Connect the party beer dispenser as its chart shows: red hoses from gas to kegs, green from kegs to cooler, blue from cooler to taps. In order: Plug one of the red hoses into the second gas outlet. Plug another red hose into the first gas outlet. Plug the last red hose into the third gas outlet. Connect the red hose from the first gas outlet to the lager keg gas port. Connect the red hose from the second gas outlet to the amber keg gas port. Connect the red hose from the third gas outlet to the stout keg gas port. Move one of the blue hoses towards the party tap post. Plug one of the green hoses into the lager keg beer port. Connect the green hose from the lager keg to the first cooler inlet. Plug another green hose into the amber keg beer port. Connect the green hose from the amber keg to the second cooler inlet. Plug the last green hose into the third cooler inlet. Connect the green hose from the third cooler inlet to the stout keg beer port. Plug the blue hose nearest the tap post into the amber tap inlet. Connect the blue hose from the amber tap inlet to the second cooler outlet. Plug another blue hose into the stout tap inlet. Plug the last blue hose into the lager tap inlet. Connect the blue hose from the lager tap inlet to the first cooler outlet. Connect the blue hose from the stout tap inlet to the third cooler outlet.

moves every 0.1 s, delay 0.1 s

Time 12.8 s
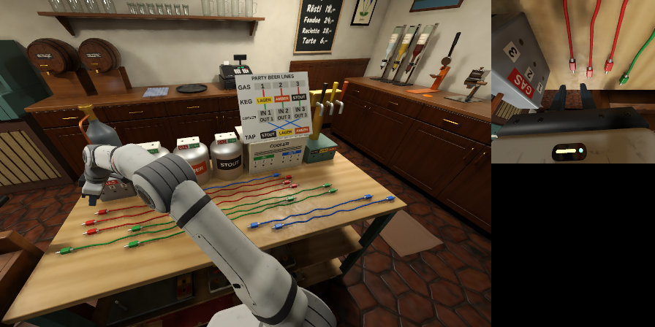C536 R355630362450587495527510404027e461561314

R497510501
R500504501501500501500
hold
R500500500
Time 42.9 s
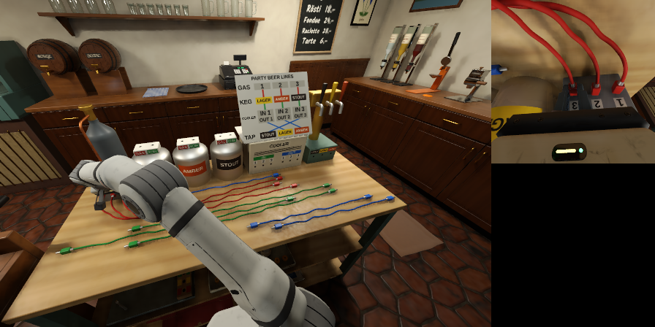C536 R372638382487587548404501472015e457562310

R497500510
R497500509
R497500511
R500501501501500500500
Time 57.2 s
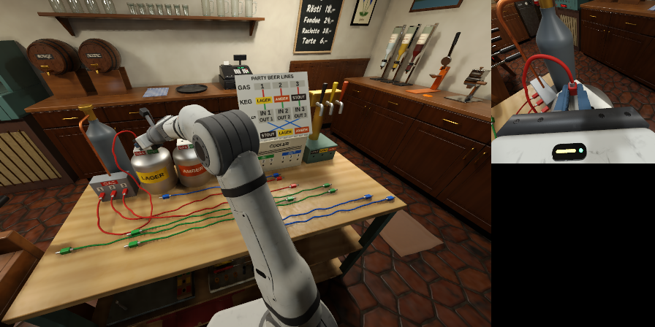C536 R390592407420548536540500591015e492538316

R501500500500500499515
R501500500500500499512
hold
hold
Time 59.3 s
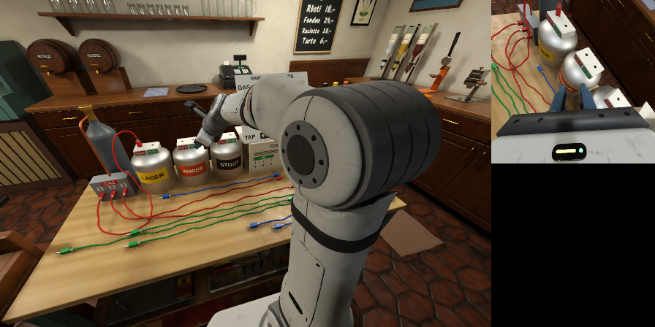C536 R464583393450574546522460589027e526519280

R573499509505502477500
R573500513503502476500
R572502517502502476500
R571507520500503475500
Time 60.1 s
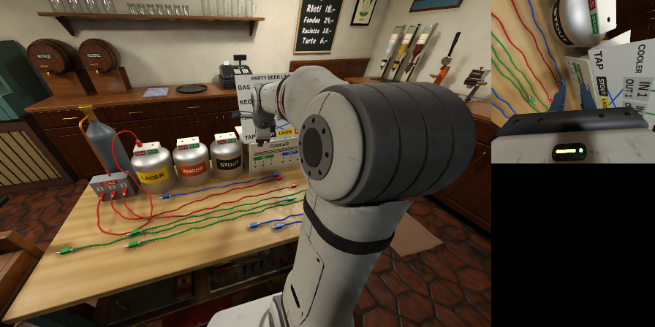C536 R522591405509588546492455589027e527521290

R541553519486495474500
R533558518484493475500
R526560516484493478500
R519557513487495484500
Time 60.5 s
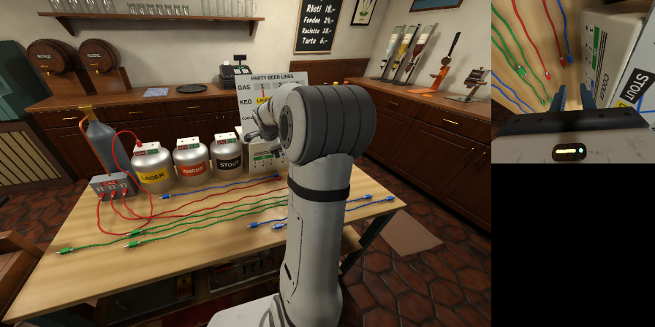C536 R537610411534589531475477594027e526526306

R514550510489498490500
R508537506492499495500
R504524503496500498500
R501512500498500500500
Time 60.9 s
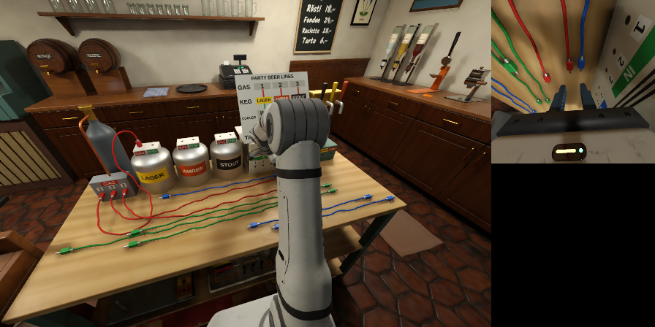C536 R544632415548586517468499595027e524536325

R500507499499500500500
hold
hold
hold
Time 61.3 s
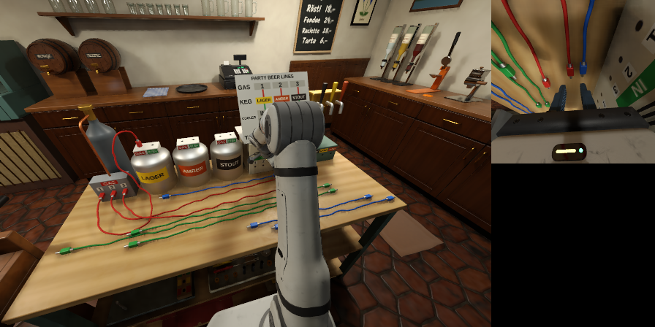C536 R544635415548586516468500595027e523536326

hold
R501504499500500500497
R501508499
R502516498499501500500
R502521497499502500500
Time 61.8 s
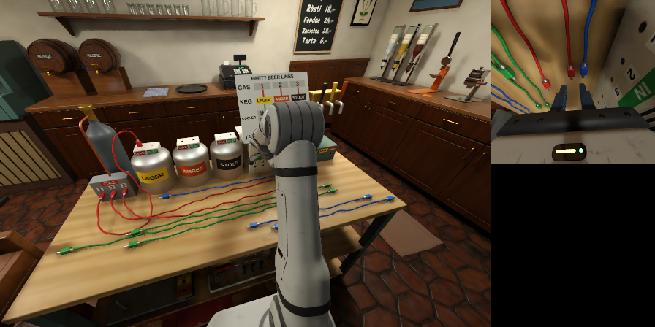C536 R544636415548586516468500595024e523537327

R502522498500502500500
R501518499
R501514499
R500511500
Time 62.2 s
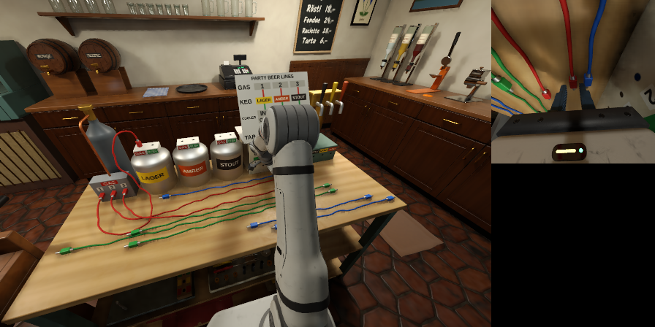C536 R545646414548586515470500595024e523540331

R500507500
R500504499
R500502499
hold
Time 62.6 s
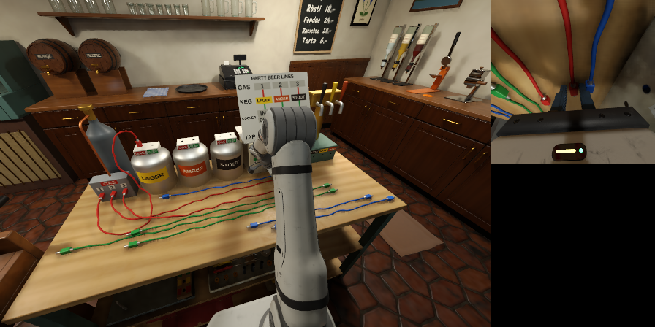C536 R545648414548586515470500595023e523541332

R500502500500500500477
hold
hold
hold
hold
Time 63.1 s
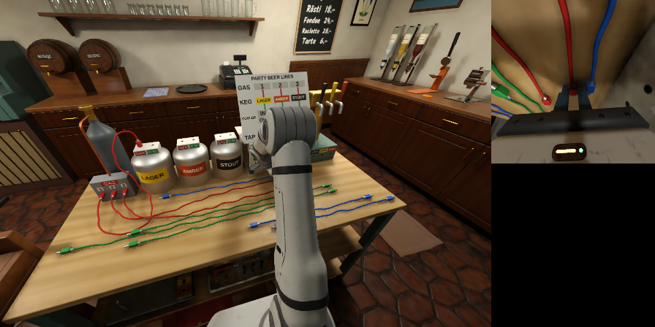C536 R545648414548586515470500595015e523541332

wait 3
R500499501
R500494501
R499482499
R496470496500501501500
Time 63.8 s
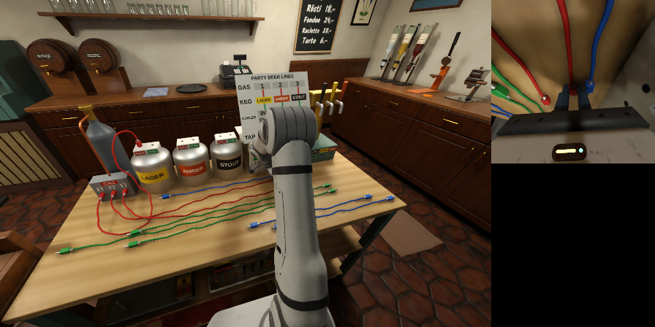C536 R545647414548586515470500595015e523539330

R482463485500503506500
R467462474501505512500
R453463471503508518500
R445466473503510524500
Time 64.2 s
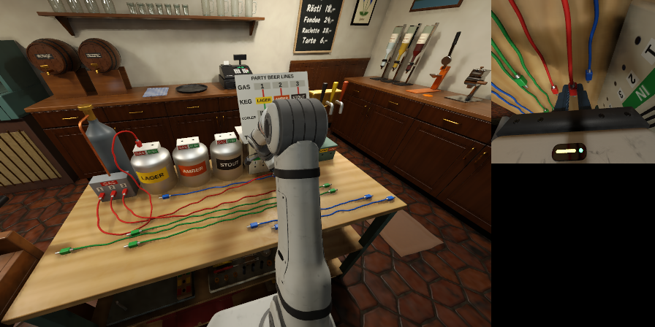C536 R535631407539591515475495597015e523531316

R440467478503511528500
R438466481504512529500
R436465487504512529500
R435465492504512529500
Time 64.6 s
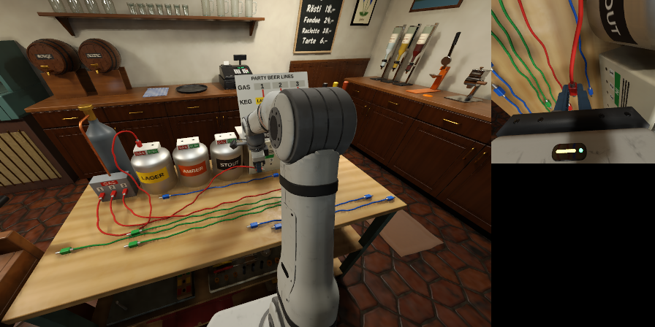C536 R510617398504598517497483599015e523524302

R435465499504512530500
R435464505504512530500
R435465511504512529500
R435465516504512529500
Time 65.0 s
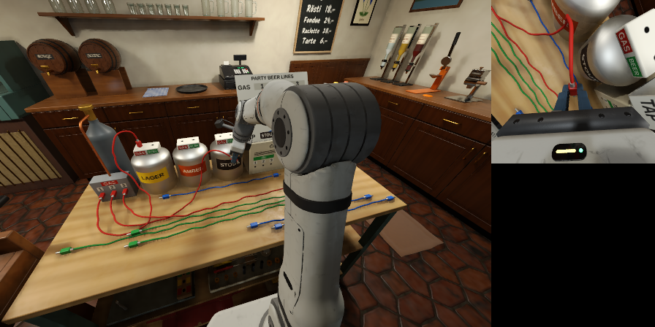C536 R483602399468591525522481596015e522523297

R436466520504512529500
R438466524504512529500
R439466526505512529500
R440467527505511527500
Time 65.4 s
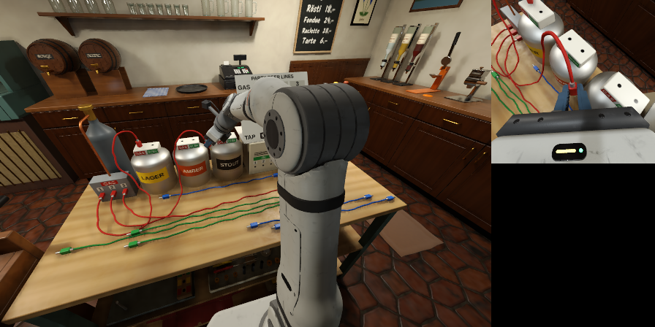C536 R456588407440570538544490589015e519524300

R445476525503509521500
R452488523502506514500
R467501516501503508500
R482509509
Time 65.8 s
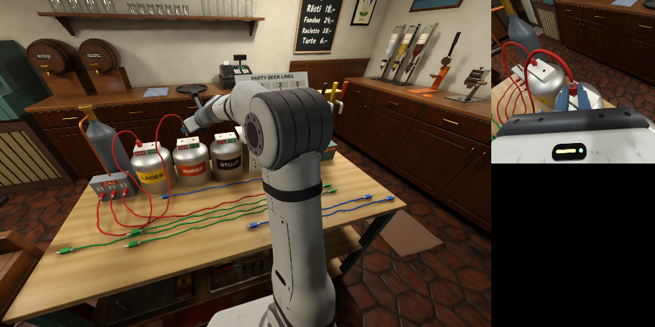C536 R436580416429552547555498584015e514527306

R492509505
R496506503
R499503501
R500501500
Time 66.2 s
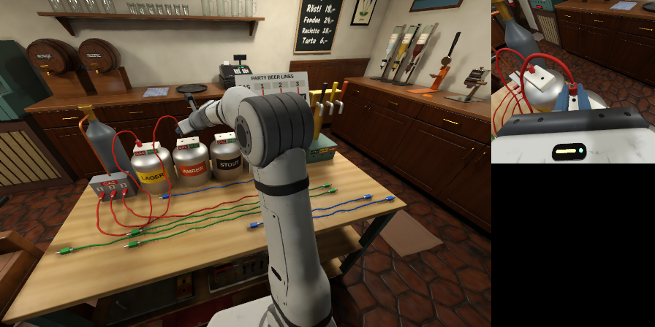C536 R431583419428550548556500583015e511529309

hold
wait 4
R500501500
R500503499
R500505499501500501500
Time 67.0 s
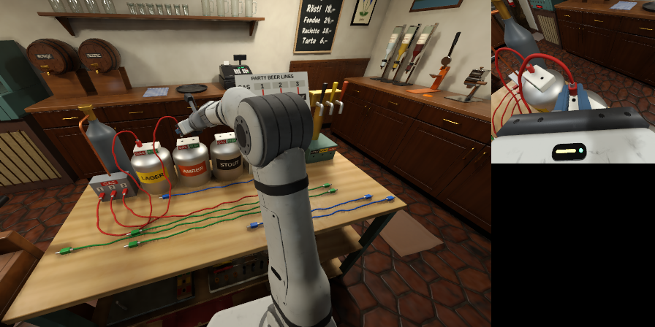C536 R431583419428550548556500583015e511529310

R500505499
R500505499
R500505499
R500505499
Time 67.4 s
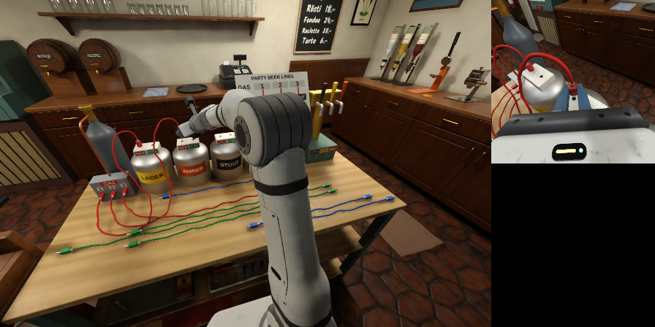C536 R431586419428549549556499583015e511529310

R500505500
R500504500
R500504500
R501505499
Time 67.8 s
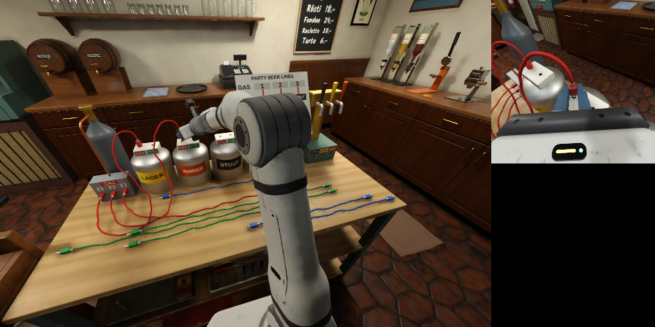C536 R431588419428549549556500583015e510529310

R501506500
R500506500
R501507500
R501507500
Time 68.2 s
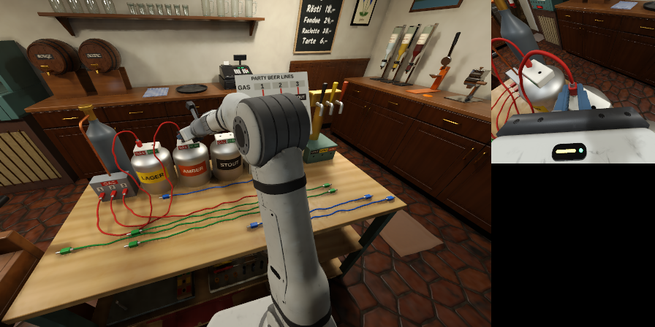C536 R431590419427548549556500583015e510530311

R501507500
R501508500
R501510500
R501511500
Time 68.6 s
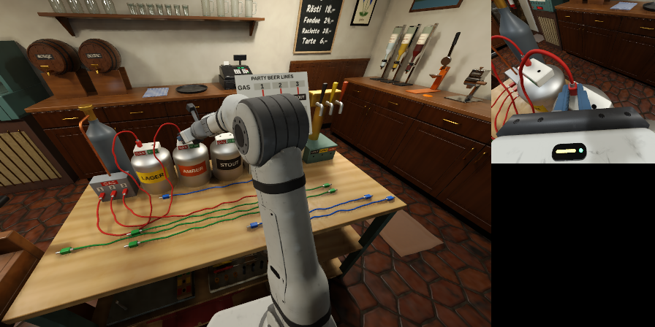C536 R431591419427547549556499583015e510530312

R500512500
R501512500
R500514500
R500501501500500499500
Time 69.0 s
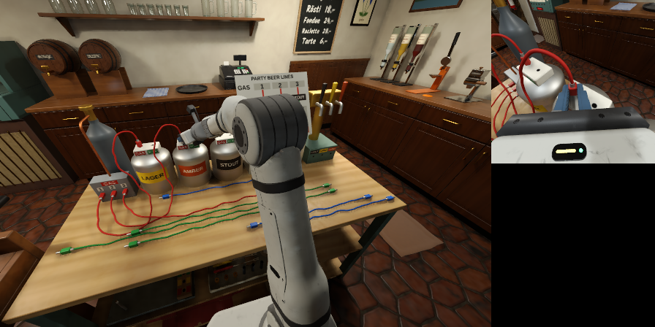C536 R431592419427547550556499583015e510530312

R500501501499500498500
hold
hold
hold
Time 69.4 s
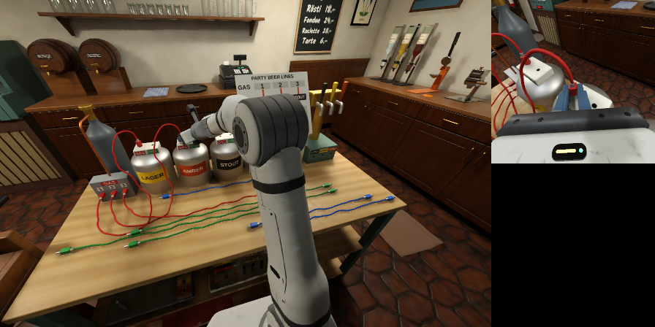C536 R431592419427548549555499583015e510530311

hold
hold
R501500500499500499500
hold
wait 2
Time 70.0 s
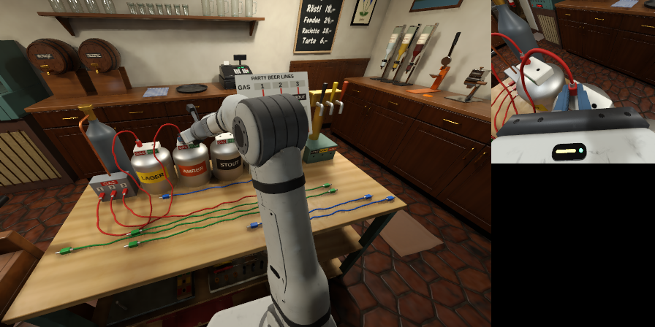C536 R431592419427549548555500583015e510530311

R500500500500500500500
hold
hold
hold
R500500500500500500515
R500500500500500500512
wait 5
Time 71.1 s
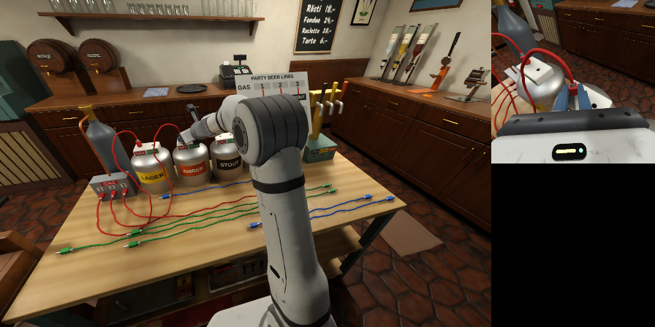C536 R431592419427549548555500583025e510530311

hold
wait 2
R503498498
R507496496
R516489491
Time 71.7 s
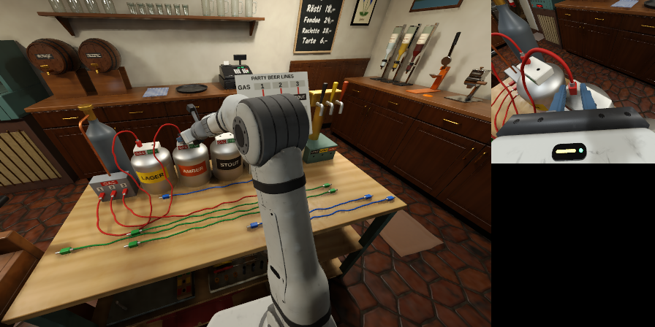C536 R432591418427549549555500583027e511529310

R527484486500500498500
R544480486499498493500
R557481489498495487500
R566488492497492480500
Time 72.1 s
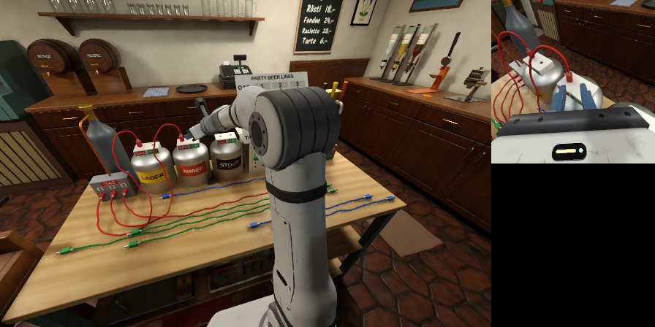C536 R449584413431556546552495585027e518525301

R570495493496489475500
R572500493495489473500
R573504493495489472500
R573510492496489471500
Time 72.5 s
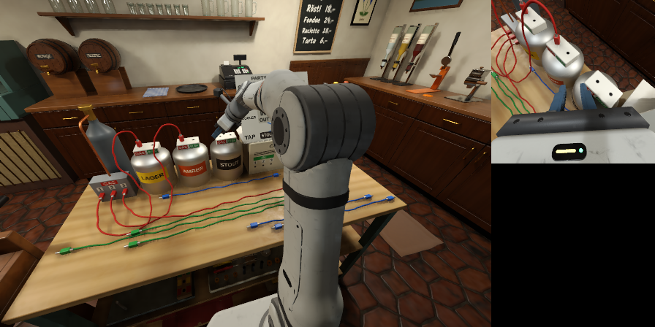C536 R479583409450580532534484593027e524523299

R573516493496488471500
R571523493495488472500
R569529494495489472500
R566535494495489471500
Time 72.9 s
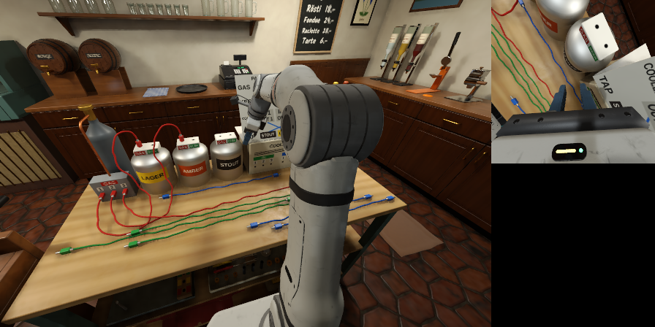C536 R509592406481596521511481598027e527524302

R563539495496489471500
R561543495496489471500
R559544495496488472500
R557544496495488472500
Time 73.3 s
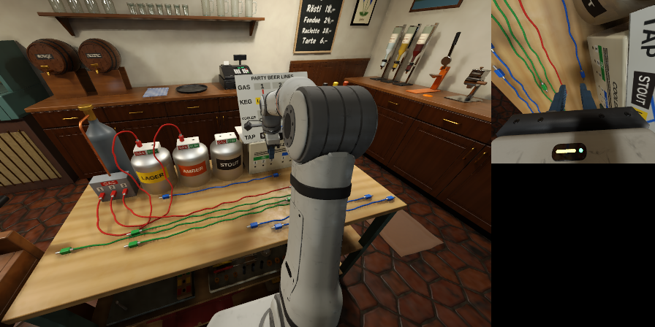C536 R532607404514598516490486598027e527525304

R556544496496489473500
R551543497497491478500
R542540497498494485500
R527533499499497492500
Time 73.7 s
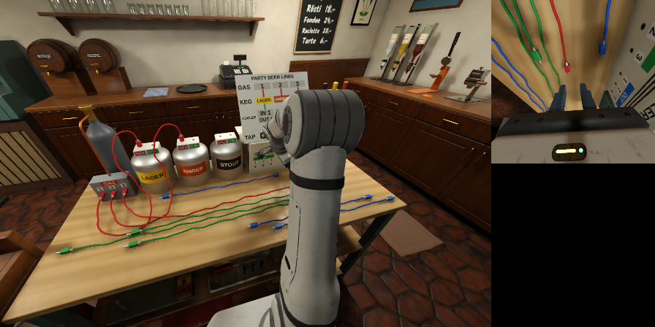C536 R556627402545588515473498596027e529529313

R512526499
R503516499500499499500
R501508500
R500504500500500499500
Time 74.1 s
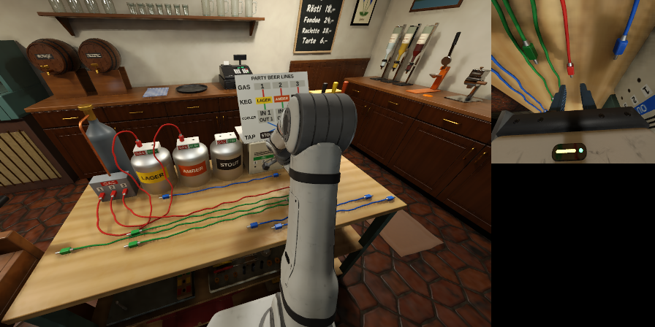C536 R559634402547587515471499596027e530530316

R500502500
hold
hold
R500503499
R500508499
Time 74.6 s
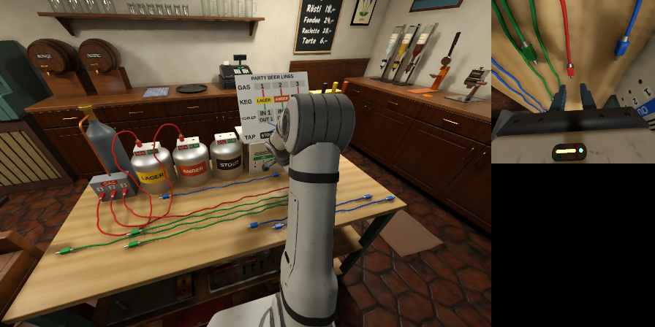C536 R559635402548586515471499596027e530531317

R501516499
R501521499500501501500
R500520499
R500518499
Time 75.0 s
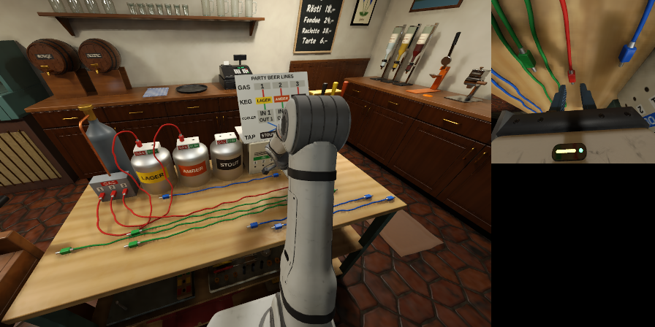C536 R560642401548587514472499596027e530533321

R500514499
R500511500
R500507500
R500504500
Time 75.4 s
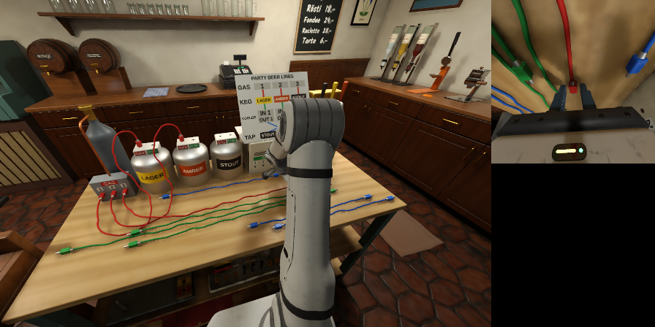C536 R560648401547587514472499596027e530535324

hold
R500501500499500500473
hold
R500500500500500500500
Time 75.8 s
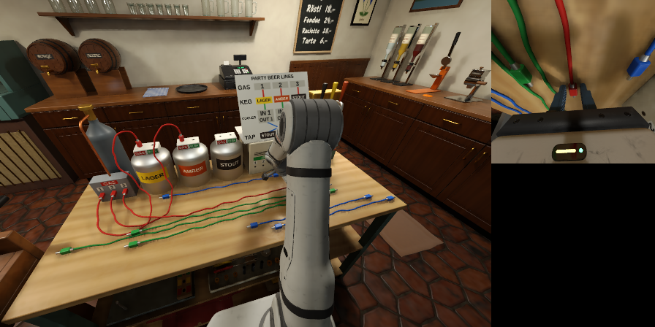C536 R560648401548587514472500596026e530535324

hold
hold
hold
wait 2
R500497500
